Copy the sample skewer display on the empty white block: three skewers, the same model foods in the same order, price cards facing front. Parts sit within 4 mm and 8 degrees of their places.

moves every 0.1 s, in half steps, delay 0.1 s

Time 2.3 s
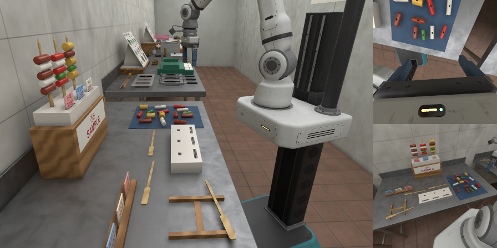C523 R504551556501600500463501593110e564442505

hold
B501500505
B505500517
B509500537
R497500497 B512500556
R499500497 B515500573
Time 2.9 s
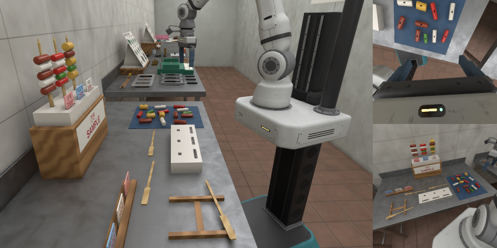C523 R499551550501600500460501591110e562442503

B518501587
R498500495 B517501594
R499500497 B516501595
B515503587
B512504568
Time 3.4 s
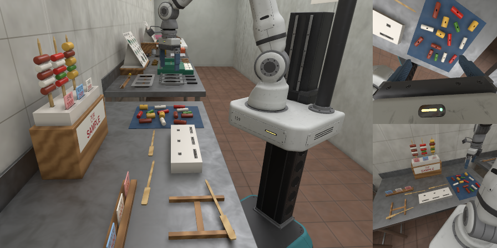C523 R480551522501600499440501580110e552442491

R499500497 B506502550
hold
hold
R501498498
hold
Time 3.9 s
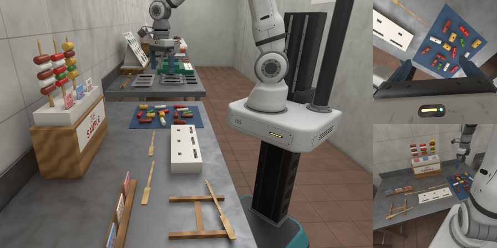C523 R475551509501600500432500574110e548442484

hold
hold
hold
hold
hold
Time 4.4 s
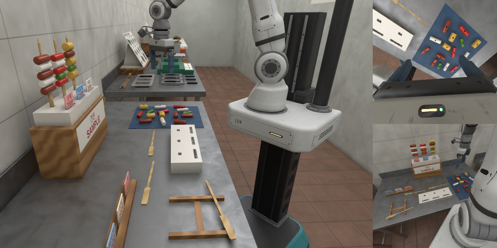C523 R475551509501600500432501573110e548442484

R500500497 B500500500
R500504487500502500500
R499506472501504498500
R496512446501506498500
R491520423502510497495
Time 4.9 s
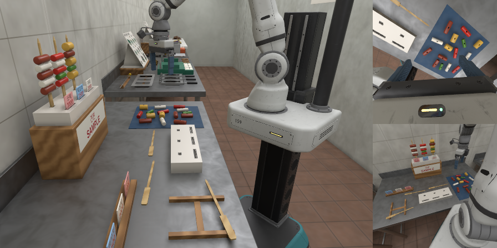C523 R475552505501600500434501575110e548441483

R492524406502512497500
R492526396502514497492
R493528391502514497500
R493528391502514494500
R493528391502514494500
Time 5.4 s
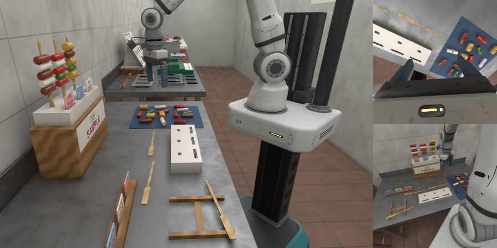C523 R472559479505600503443500582102e544443476

R492528393501514496495
R490526391501514496500
R491526390501514496500
R491528390501514496500
R493528391501516496495
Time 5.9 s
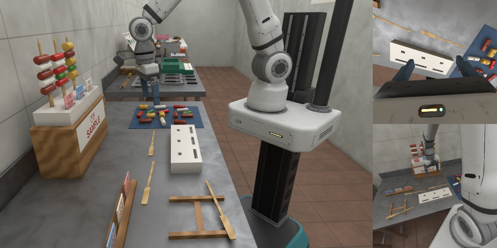C523 R470566449510599505454500589097e535447464

R493528391501516496500
R493528391501514496500
R493528391499514494500
R493526391499514494495
R491526390501514496500
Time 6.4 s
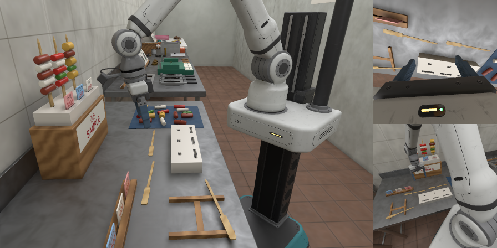C523 R468574420515599505467500595088e525455450

R491528390501514496500
R493528391499514494500
R492526393499514494495
R493526391499514494500
R493528391499514494500
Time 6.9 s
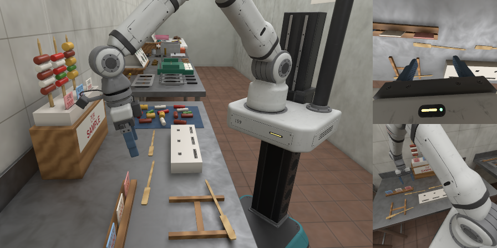C523 R466581391521598505480499598082e517468433

R492528393498514496500
R492528398498514496496
R494530412500512497500
R496532434500508497500
R496526462500506497500
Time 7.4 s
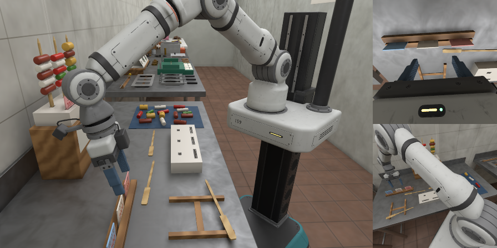C523 R464589364525597503492499600078e512486418

R498518483
R499508494
hold
hold
hold
hold
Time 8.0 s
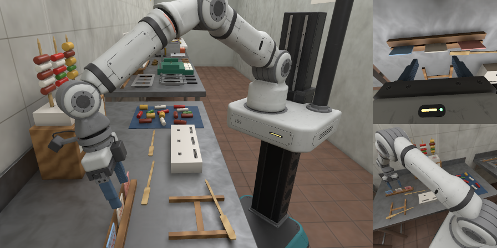C523 R464592360526597502494500600078e511493414

R499506502
R498514503
R496524505499502502500
R496532505
R499536504
R500534503
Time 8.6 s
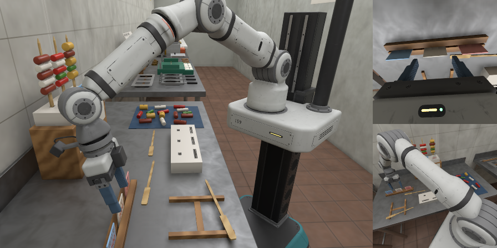C523 R463597361525597501495500600078e510495414

R502526501
R500514500
R500506500
R500502500
hold
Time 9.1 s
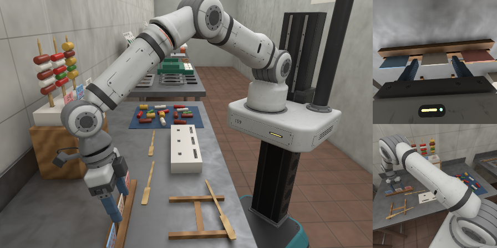C523 R463603362525597501495500600078e509498413

hold
R500500500498500499476
hold
R502498501500500500500
hold
hold
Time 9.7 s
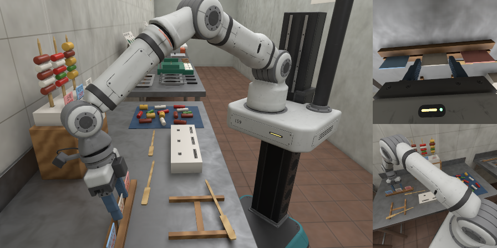C523 R463603362526597501495501600060e508498413

R500500500
R500500500500500500492
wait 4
R500490500
R500478503500500500504
R507466513
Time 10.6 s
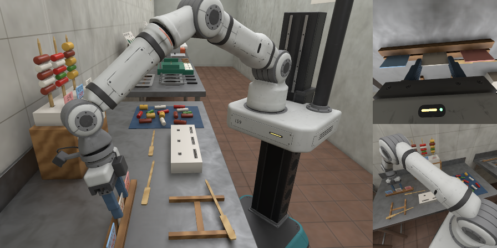C523 R463602362526597501495500600059e509498413

R516460525
R529462545
R540468563
R549476578
R554482587
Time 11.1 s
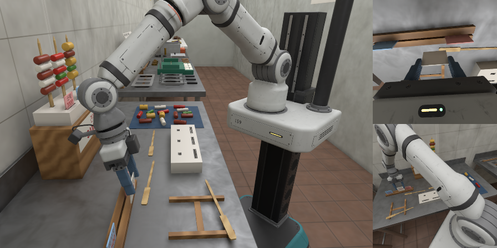C523 R470593373525597501495501600059e513484419

R557484589
R556484588
R556486588
R556486588
R556486588
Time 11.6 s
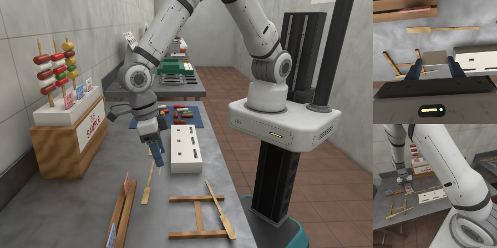C523 R486589397525597500495501600059e521465432

R555486590
R548488592
R541490594
R531494597
R521498601500498500500
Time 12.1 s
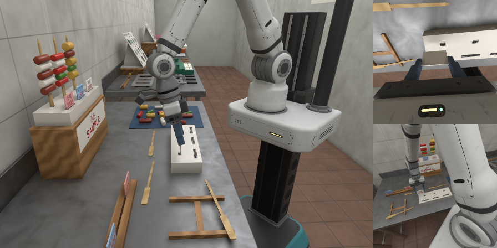C523 R498586419526597500495501600059e530454446

R514500604
R512502605
R511502607
R510504606
R509504603
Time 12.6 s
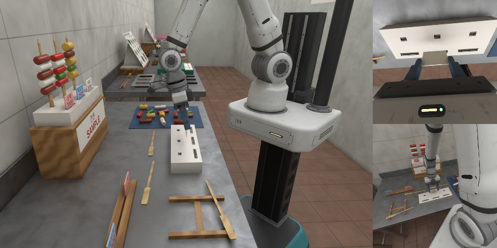C523 R503586449526597500494502600059e532449460

R510506599
R508510582
R504516561
R500516536
R499514517
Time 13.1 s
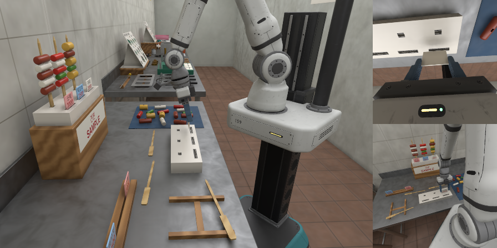C523 R505589471526597500494502600059e531448472

hold
R499502502
hold
R500500500
hold
R503502500
R504504501501500498500
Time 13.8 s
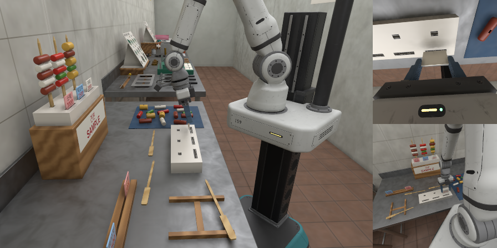C523 R505591472526597500494501600059e529449473

R504506501
R506506502
R509508502
R509508502501502498500
R506508502
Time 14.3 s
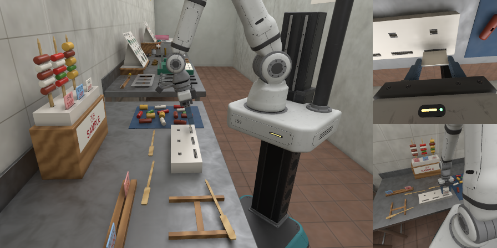C523 R507592472526596501494501600059e528450473

R503508502
R502510501
R500510500
R500512500
R500512500
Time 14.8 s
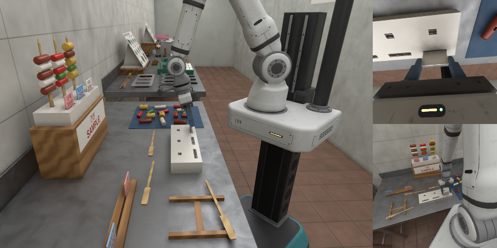C523 R507595473527596501495500600059e526451473

R500510500
R500510500
R500508500
R500506500
R500500500
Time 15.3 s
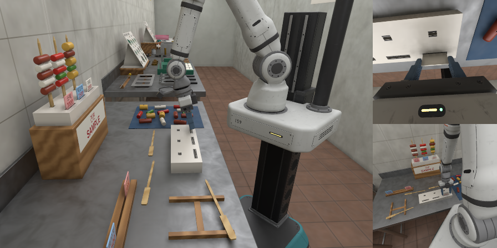C523 R507597473527596501495500600059e523453473

hold
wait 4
R500500500500500500517
hold
hold
hold
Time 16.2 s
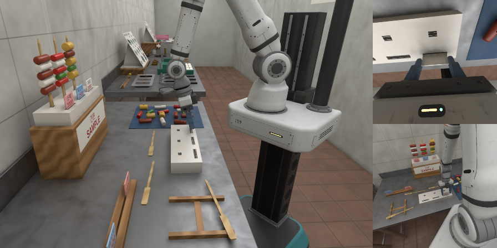C523 R507597473527596501495500600061e523453473

hold
hold
hold
hold
hold
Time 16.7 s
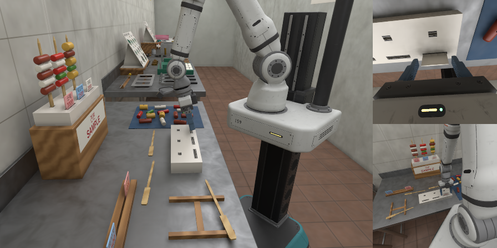C523 R507597473527596501495500600076e523453473

hold
hold
R500488500
R501476498
R499460489
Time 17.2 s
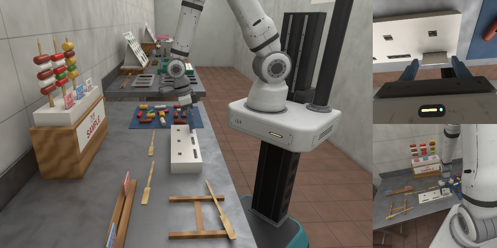C523 R507596472527596501495500600076e524452473

R493452477
R485458453
R479470429
R472484408
R468492397
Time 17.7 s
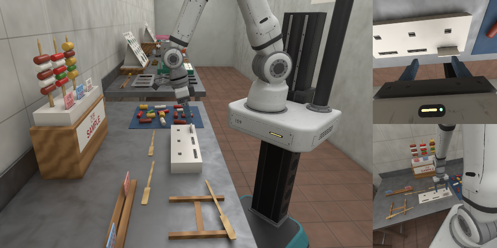C523 R504586460527596502494500600076e533448468

R466496393500500500500
R466498390
R467498389
R466498390
R466498393
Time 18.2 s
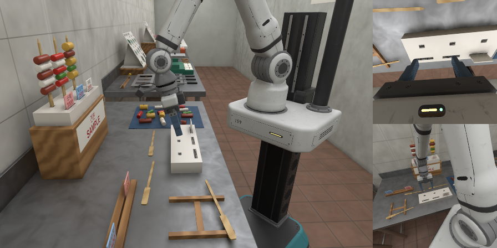C523 R495585431527596503494499600076e529452453

R467498392
R466500390
R466502390
R466506393
R466510393
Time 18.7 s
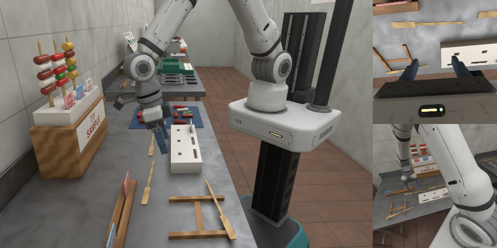C523 R485585402527596502494499600076e524460439

R466512393
R466512393
R466512393499498502500
R466514393
R466514393
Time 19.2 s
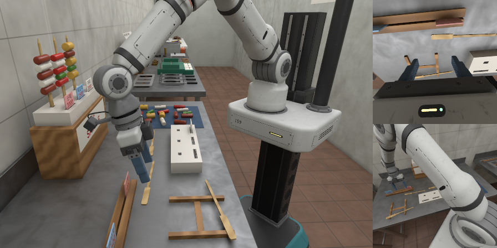C523 R476588373526596503494499600076e518475423

R466514393
R468514394
R467516399
R472520415
R479524436
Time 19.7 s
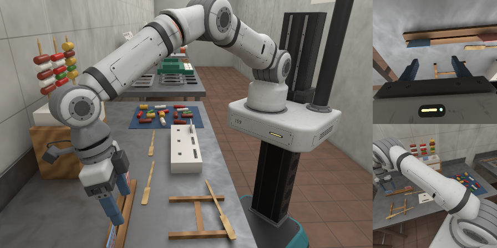C523 R468592345526596503493499600076e513499408

R488522460
R495516481
R496508495
hold
hold
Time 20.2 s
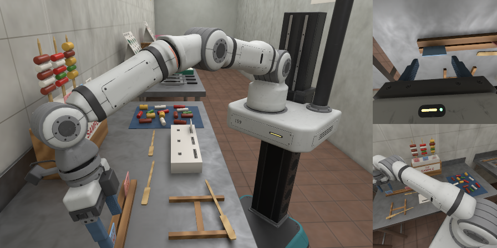C523 R465596338526596503493499600076e511515402

hold
R500506500
R500514500497502500500
R497524500
R497528500
R500528500
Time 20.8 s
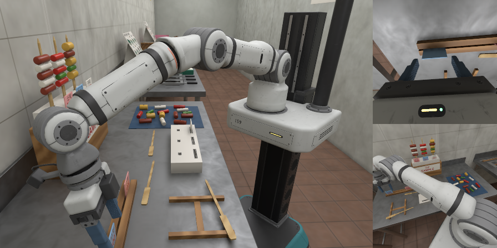C523 R465599338526597501494500600076e511516402

R500520500
R500508500
hold
hold
R502498501500500500478
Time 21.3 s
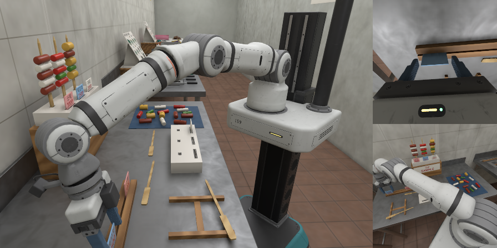C523 R465603338526597501494500600076e511519402

hold
hold
hold
hold
R500500500
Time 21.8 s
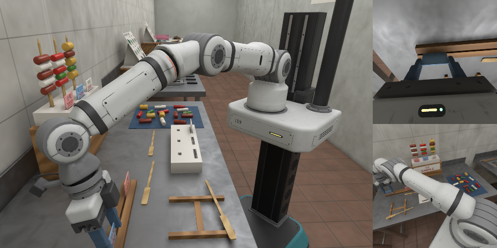C523 R465603338526597501494500600059e511519402

hold
R500500500500500500492
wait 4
R500490500
R502478504
R506464515
R513458533
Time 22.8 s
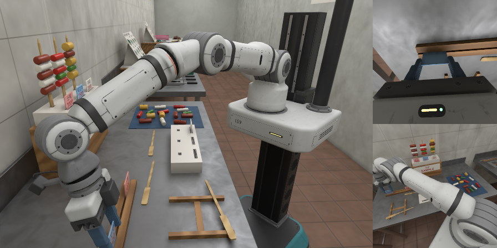C523 R465601338526597501494500600059e511517402

R522464560
R531474582
R535482595
R538488602
R540492606
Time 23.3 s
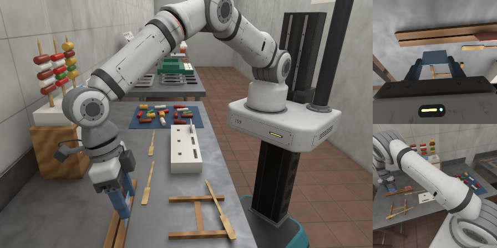C523 R471593355526597500495501600059e514491412

R540492606
R540492606
R540492606
R540492606
R540492606
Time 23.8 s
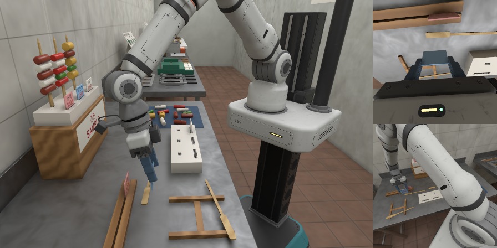C523 R482591383526597500495501600059e520471426

R538492605
R538492605
R540494606
R540494606
R538492605
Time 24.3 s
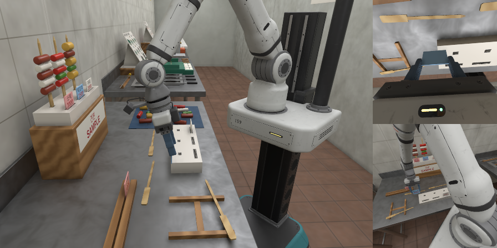C523 R493589412526597500495501600059e525458441

R538492605
R539494603
R537496599
R531502584
R521508564
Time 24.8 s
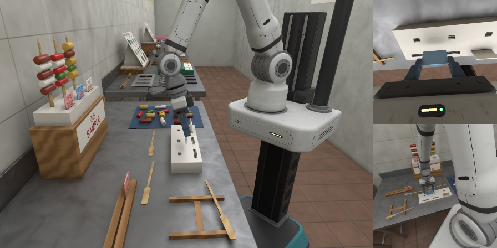C523 R502588437526597500495501600059e531450456

R512514540
R504514518
R502508504
hold
R500500500
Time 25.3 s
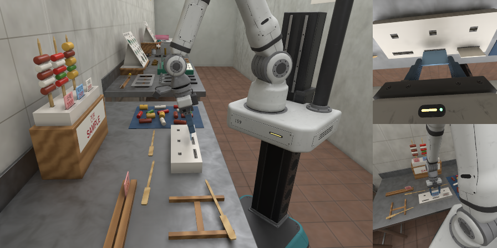C523 R507591449526596501494501600059e530450460

hold
hold
R502500501
R504502501
R504506501
R506508499
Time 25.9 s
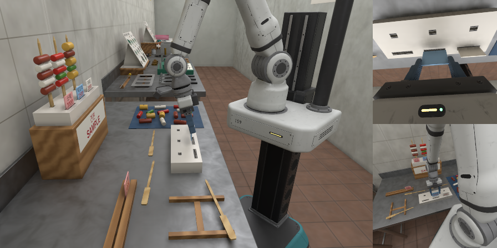C523 R507591449526597501494501600059e530450460

R507508500
R507506500
R507508500
R504510501
R502510501
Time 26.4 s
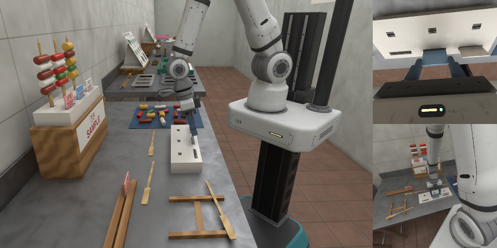C523 R509593449526597501494501600059e529451459

R500510500
R500510500
R500510500
R500510500
R500510500
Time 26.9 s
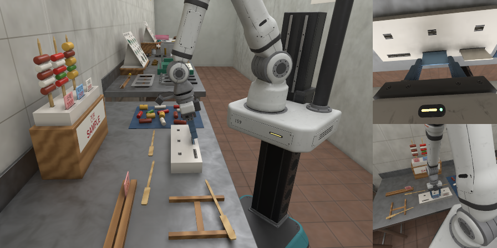C523 R509596449526596501495501600059e526452459

R500508500
R500506500
R500500500
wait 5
R500500500500500500517
hold
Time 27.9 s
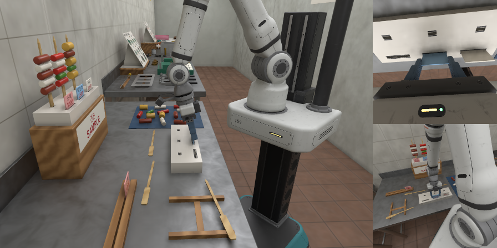C523 R509597449526597501494501600059e525453458

hold
hold
hold
hold
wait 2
R502488501
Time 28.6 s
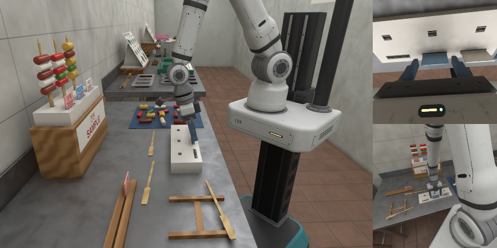C523 R509597449526596501494501600076e525453458

R500476500
R496462492
R487454480
R472462461
R457478442500500503500
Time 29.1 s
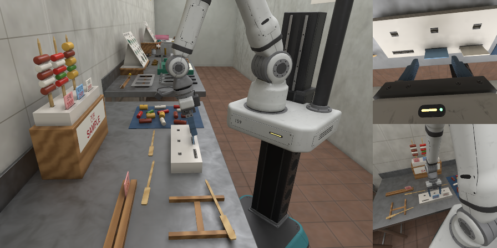C523 R508590447526597501495501600076e531449459

R443494423
R436504413500500503500
R434508409499500504500
R434508409
R435508410498500503500
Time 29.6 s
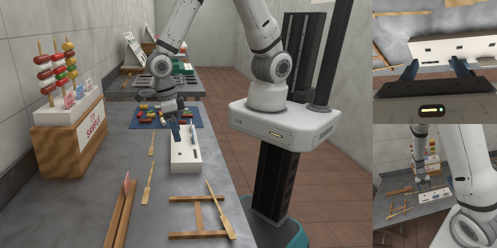C523 R493588427523597502494500600076e527454449

R433510410499500504500
R433508410499500504500
R434508409499500504500
R435510410499500504500
R437512414499500504500
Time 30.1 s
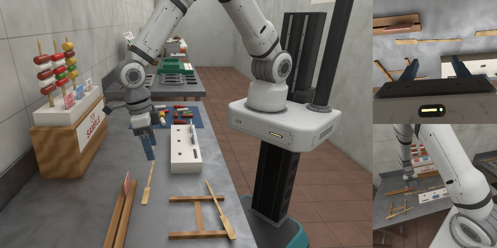C523 R475590403521598502494500600076e518466436

R446516429
R459518446498500503500
R476518469
R488516486
hold
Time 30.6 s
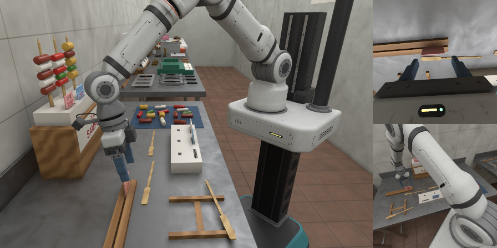C523 R462595386518598501494500600076e511479427

hold
hold
R500500500
hold
R500504500
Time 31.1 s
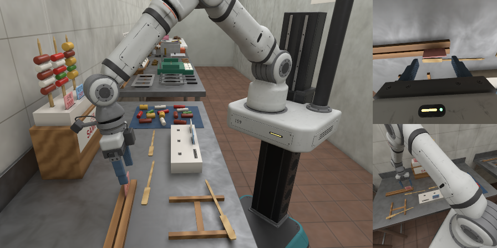C523 R462596385518598501494500600076e511480427

R501508498
R501518498
R500528500500500503500
R502530501
R502524501
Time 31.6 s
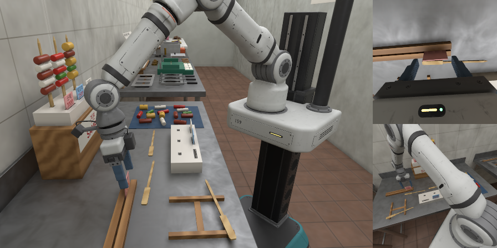C523 R462600385517598501494500600076e510482426

R500514500
hold
R500500500
hold
hold
R500500500500500500478
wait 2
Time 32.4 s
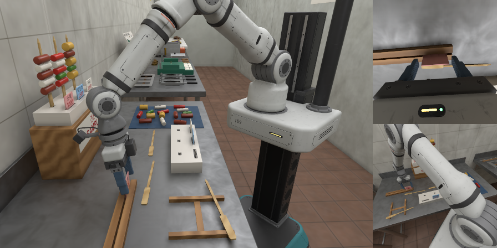C523 R462604385517599501494500600076e509484425

hold
hold
hold
hold
R502498501500500500492
hold
